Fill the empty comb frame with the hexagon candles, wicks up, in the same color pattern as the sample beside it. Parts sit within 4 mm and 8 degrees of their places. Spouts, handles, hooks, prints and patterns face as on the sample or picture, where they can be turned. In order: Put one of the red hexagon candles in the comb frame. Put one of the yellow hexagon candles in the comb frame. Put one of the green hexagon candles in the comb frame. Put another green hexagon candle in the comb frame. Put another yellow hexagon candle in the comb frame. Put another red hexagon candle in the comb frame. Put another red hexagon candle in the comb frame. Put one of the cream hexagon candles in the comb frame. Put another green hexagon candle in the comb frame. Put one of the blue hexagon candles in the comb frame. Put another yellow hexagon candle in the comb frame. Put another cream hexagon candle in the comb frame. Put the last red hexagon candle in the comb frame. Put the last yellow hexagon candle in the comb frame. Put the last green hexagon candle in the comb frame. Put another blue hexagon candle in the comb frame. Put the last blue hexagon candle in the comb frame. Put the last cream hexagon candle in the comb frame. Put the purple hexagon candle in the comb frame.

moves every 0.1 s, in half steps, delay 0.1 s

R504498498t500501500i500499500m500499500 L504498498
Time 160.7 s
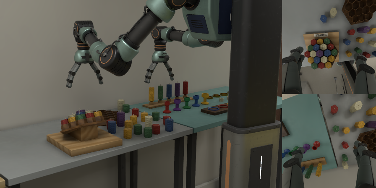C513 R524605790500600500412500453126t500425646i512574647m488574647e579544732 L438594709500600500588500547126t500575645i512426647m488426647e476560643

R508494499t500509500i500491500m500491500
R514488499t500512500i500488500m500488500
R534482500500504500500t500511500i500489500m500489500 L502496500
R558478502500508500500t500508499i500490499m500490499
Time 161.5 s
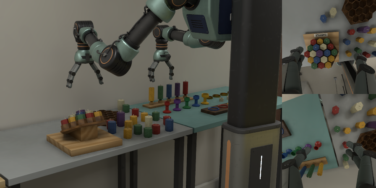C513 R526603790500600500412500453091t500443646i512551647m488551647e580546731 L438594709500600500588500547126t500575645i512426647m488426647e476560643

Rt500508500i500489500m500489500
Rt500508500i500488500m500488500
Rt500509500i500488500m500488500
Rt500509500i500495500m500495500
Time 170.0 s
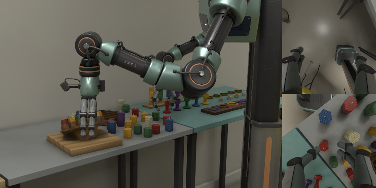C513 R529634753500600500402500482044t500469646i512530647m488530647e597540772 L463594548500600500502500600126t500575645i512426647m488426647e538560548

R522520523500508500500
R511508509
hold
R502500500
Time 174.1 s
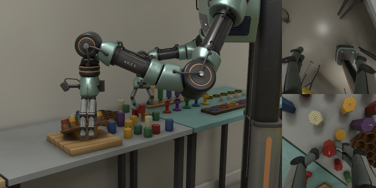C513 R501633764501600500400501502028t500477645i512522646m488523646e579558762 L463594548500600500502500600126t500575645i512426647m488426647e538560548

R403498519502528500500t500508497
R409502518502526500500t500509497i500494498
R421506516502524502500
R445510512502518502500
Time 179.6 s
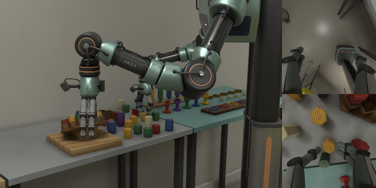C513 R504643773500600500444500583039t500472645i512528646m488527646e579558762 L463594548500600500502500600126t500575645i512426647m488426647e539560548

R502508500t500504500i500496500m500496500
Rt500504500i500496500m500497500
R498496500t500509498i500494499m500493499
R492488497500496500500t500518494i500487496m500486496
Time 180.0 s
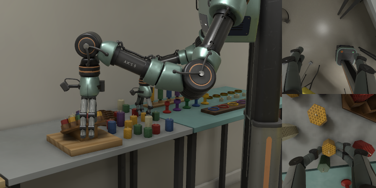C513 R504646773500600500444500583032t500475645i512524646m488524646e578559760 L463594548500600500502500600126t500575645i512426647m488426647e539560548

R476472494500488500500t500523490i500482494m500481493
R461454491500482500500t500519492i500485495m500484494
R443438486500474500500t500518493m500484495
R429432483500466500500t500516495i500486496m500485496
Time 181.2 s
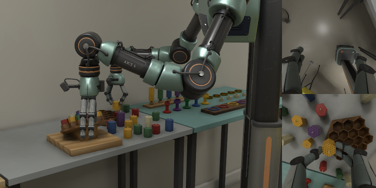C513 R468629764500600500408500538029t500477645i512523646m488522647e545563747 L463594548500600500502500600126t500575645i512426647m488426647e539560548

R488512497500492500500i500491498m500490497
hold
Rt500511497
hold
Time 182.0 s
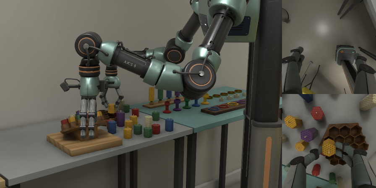C513 R464632763500600500405500532029t500476645i512523646m488522647e540563743 L463594548500600500502500600126t500575645i512426647m488426647e539560548

R502510502i500493498m500492498
R502518500
R502522500t500509497
R502524498
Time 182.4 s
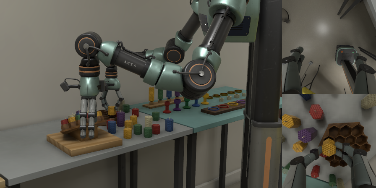C513 R464635764500600500405500532029t500476645i512523647m488522647e539563743 L463594548500600500502500600126t500575645i512426647m488426647e539560548

R502524500
R502524500
R502522500
R502520500
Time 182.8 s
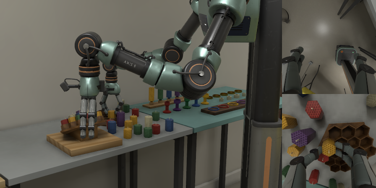C513 R463641763500600500405500532029t500476645i512523646m488522647e538563741 L463594548500600500502500600126t500575645i512426647m488426647e539560548

R502514500
R502508500
hold
hold
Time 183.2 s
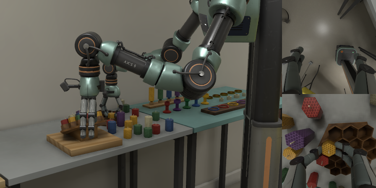C513 R463644764500600500405500532029t500476645i512523646m488522647e536562740 L463594548500600500502500600126t500575645i512426647m488426647e539560548

Rt500511497
hold
Rt500508497i500494498m500493498
Rt500503499i500498499m500498499
R504498500t500499500i500501500m500501500
R504496500t500498500i500502500m500502500
R504490500t500497500i500503500m500503500
R510474503t500496500i500504500m500504500
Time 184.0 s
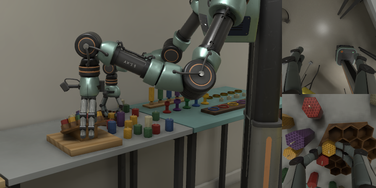C513 R464644763500600500405500532032t500474645i512524646m488524647e536563740 L463594548500600500502500600126t500575645i512426647m488426647e539560548

R523460506t500495500i500505500m500506500
R547454511500502500500
R569456515t500498500
R590470522500504500500
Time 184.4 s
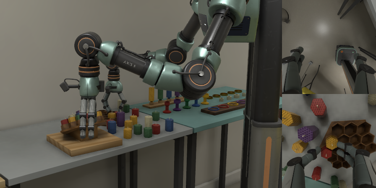C513 R468637765500600500405500532042t500470645i512529646m488529647e544564744 L463594548500600500502500600126t500575645i512426647m488426647e539560548

R600484525
R606494525498504500500
R606498525498504500500
R608500525500504500500
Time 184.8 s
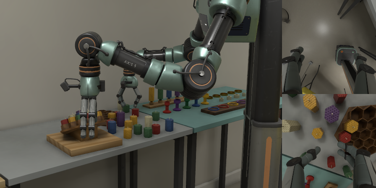C513 R485633769500600501406500534044t500469645i512530646m488530647e566561757 L463594548500600500502500600126t500575645i512426647m488426647e539560548

R602502523500504500500
R598508521498504500500
R586516520498504500500
R567520515
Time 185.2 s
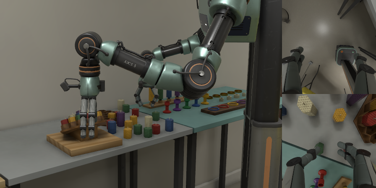C513 R509634774500600501407499537044t500469645i512530646m488530647e584547771 L463594548500600500502500600126t500575645i512426647m488426647e539560548

R543520509
R520512503
R508502501
hold
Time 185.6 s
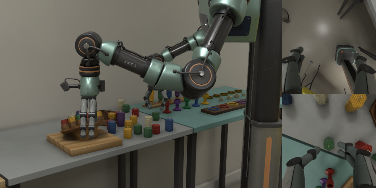C513 R519638777500600500408500538044t500469645i512530646m488530647e589541774 L463594548500600500502500600126t500575645i512426647m488426647e538560548

R502498500
hold
hold
R502506500500502500500
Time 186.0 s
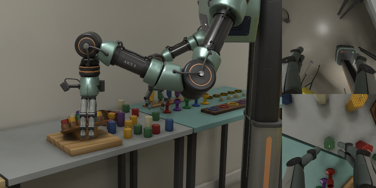C513 R519638777500600500408500538044t500469645i512530646m488530647e589540775 L463594548500600500502500600126t500575645i512426647m488426647e538560548

R502516500
R502526500t500504500i500497500m500497500
R500530500t500503500
R502528498t500504500i500495500m500495500
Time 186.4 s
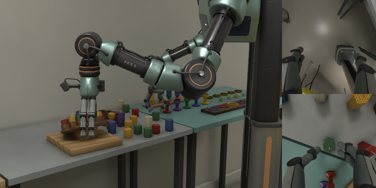C513 R519642777500600500408500539041t500471645i512529646m488529647e589544772 L463594548500600500502500600126t500575645i512426647m488426647e538560548

R502520498t500504500i500496500m500495500
R502510498t500504500i500496500m500495500
Rt500502500i500499500m500498500
R498494500t500511497i500492498m500491498
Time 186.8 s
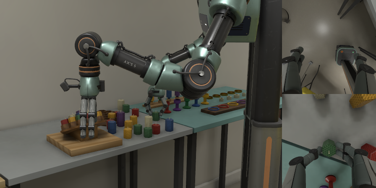C513 R519646777500600500408500539032t500475645i512524646m488524647e588549768 L463594548500600500502500600126t500575645i512426647m488426647e538560548

R490488501t500520493i500485496m500485495
R472474502t500522491i500483494m500483494
R452460503500498500500t500520492i500484495m500483494
R428446503500496500500t500517494i500485496m500485496
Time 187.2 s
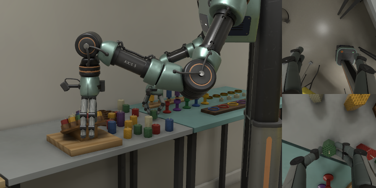C513 R515643777500600500408500539028t500478645i512522646m488523646e587549768 L463594548500600500502500600126t500575645i512426647m488426647e539560548

R412442504500496500500t500516495i500486496m500486496
R402450503500496500500t500515495i500487496m500487496
R400464505500496500500t500514495i500488496
R400480505502496500500t500513496i500489497m500489497
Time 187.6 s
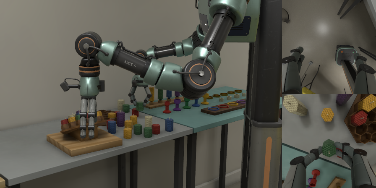C513 R496633778500600500407500536028t500477645i512522646m488523646e575553766 L463594548500600500502500600126t500575645i512426647m488426647e538560548

R404490505502496500500i500490497
R410496502500496500500t500512496m500490497
R420498502500496502500i500491497
R442504500502496502500t500511496
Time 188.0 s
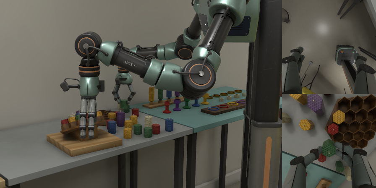C513 R476631779501600499406501533029t500477645i512522646m488523646e553559757 L463594548500600500502500600126t500575645i512426647m488426647e539560548

R466506500i500491498
R486504501m500491498
Rt500512496
Rm500490497
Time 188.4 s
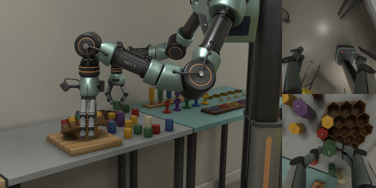C513 R469632779500600500405500532029t500477645i512523646m488523647e543559752 L463594548500600500502500600126t500575645i512426647m488426647e539560548

hold
hold
R500502498
R500504498500498500500
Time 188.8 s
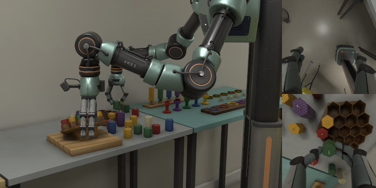C513 R469632779500600500405500532029t500477645i512523647m488523647e543559752 L463594548500600500502500600126t500575645i512426647m488426647e539560548

R500512498t500511497m500491497
R502518498
R504522498
R502524500
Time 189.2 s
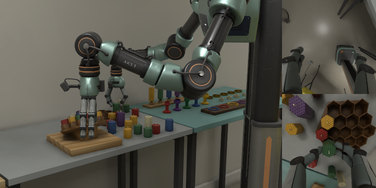C513 R469636779500600500405500531029t500476645i512522646m488522646e541559751 L463594548500600500502500600126t500575645i512426647m488426647e539560548

R502524500
R502524500
R502524500t500510497i500492498m500492498
R502522500
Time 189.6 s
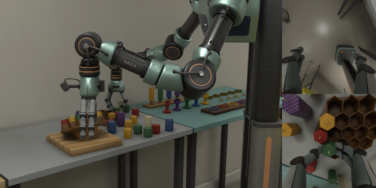C513 R469641779500600500405500531029t500476645i512522646m488522646e539559749 L463594548500600500502500600126t500575645i512426647m488426647e539560548

R502514498
R502506500
hold
hold
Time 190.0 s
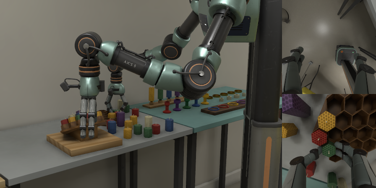C513 R468644779500600500405500531029t500476645i512522646m488523646e537558748 L463594548500600500502500600126t500575645i512426647m488426647e539560548

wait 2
Rt500505499i500496499m500496499
R504498498t500501500i500499500m500500501
R504496498t500498500i500502500m500502500
R504490498t500497500i500503500m500503500
R506474494500498500500t500496500i500504500m500504500
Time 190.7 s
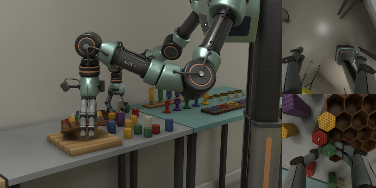C513 R469644779500600500405500531031t500475646i512523647m488524647e537559748 L463594548500600500502500600126t500575645i512426647m488426647e539560548

R511456483500494500500t500495500i500506500m500505500
R524444464500490500500
R534442443498486500500i500503500
R545452423498480500500
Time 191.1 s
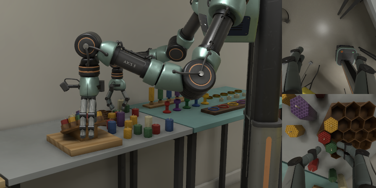C513 R470638776500600501404500528040t500471646i512528647m488528647e545561750 L463594548500600500502500600126t500575645i512426647m488426647e539560548

R550466412500476500500
R555482404500474500500
R554492406498476498500
R553498404498476498500
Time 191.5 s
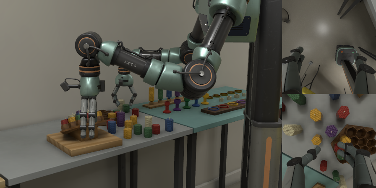C513 R480629758499600501401499512043t500469646i512530647m488529647e560566749 L463594548500600500502500600126t500575645i512426647m488426647e539560548

R552500406500476500500
R554500406500474500500
R555500404500474500500
R553506404498474500500
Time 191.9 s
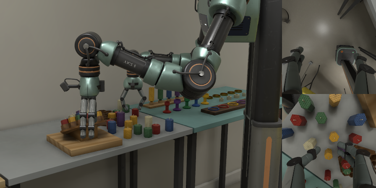C513 R492629738500600501400500493043t500469646i512530647m488529647e572572739 L463594548500600500502500600126t500575645i512426647m488426647e539560548

R552514408498476498500
R548526414500478498500
R545534421500480500500
R532532444500484500500
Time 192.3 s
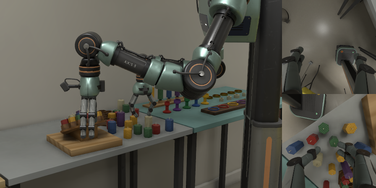C513 R503632718500600500403500476043t500469646i512530647m488529647e582577720 L463594548500600500502500600126t500575645i512426647m488426647e539560548

R523526462500488500500
R513516483
hold
hold
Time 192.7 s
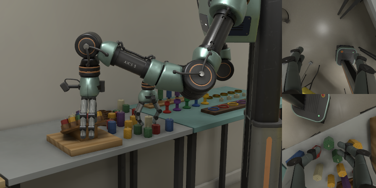C513 R508638709500600500406500467043t500469646i512530647m488529647e587577707 L463594548500600500502500600126t500575645i512426647m488426647e539560548

hold
hold
R502506500500502500500
R502516502500504500500t500501500i500499500m500499500
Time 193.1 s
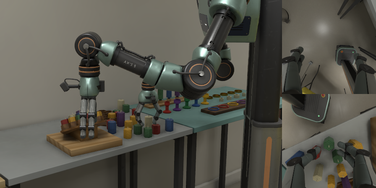C513 R508638709500600500405500467043t500469646i512530647m488529647e587577707 L463594548500600500502500600126t500575645i512426647m488426647e538560548

R502526502500506500500t500504499i500496499m500496499
R502532504t500504500i500496500m500496500
R502528502t500505500i500495500m500495500
R502520502t500504500i500496500m500495500
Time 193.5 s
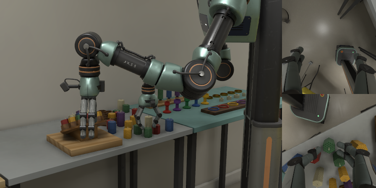C513 R508642709500600500405500470040t500471645i512528646m488528647e587578707 L463594548500600500502500600126t500575645i512426647m488426647e539560548

R502510500t500502500i500498500m500499500
Rt500510497i500492498m500492498
R502496502t500518494i500487496m500486496
R500490502t500520492i500484495m500484494
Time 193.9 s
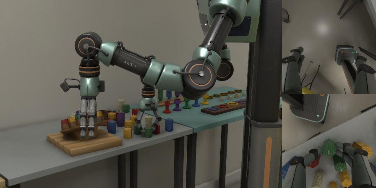C513 R508646709500600500405500470031t500475645i512524646m488524647e587578707 L463594548500600500502500600126t500575645i512426647m488426647e539560548

R500474504t500518493i500486495m500485495
R496458506500502500500t500517494i500486496
R487442515500506500500t500516495m500486496
R472432528500512500500i500487496m500487496
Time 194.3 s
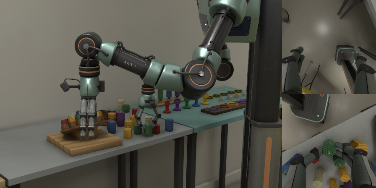C513 R507641710500600500404500471028t500477645i512523646m488522646e587578708 L463594548500600500502500600126t500575645i512426647m488426647e539560548

R453434545500516500500t500515495
R440444560498520500500i500488497m500488497
R431462569498524500500t500514495i500489497
R429478571500526500500m500489497
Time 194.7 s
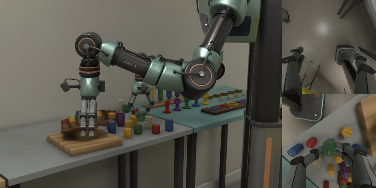C513 R498628718500600500402500481028t500477645i512522646m488522646e577578720 L463594548500600500502500600126t500575645i512426647m488426647e539560548

R427488571500528500500t500513496
R427494571500526500500i500490497
R429496569500526502500t500512496m500490497
R427498569500526502500
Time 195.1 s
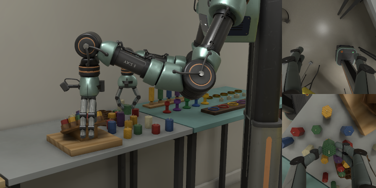C513 R482626733501600500400501501029t500477645i512523646m488522646e561574732 L463594548500600500502500600126t500575645i512426647m488426647e539560548

R429504569500526500500i500491497
R431508567502524500500t500511496
R436518563502522502500
R444526554502520502500
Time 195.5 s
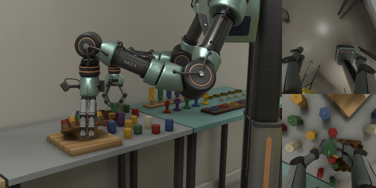C513 R468626746501600499402501517029t500477645i512523646m488522646e545568737 L463594548500600500502500600126t500575645i512426647m488426647e539560548

R461526539500516502500
R476518524500510502500t500513496i500490497m500489497
R491510511
hold
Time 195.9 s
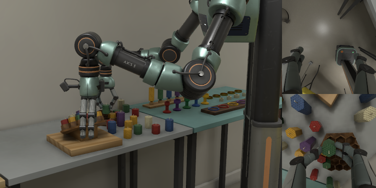C513 R457632756500600499405500531029t500477645i512523646m488522646e534562738 L463594548500600500502500600126t500575645i512426647m488426647e539560548

R502498500
hold
hold
hold
R502500502
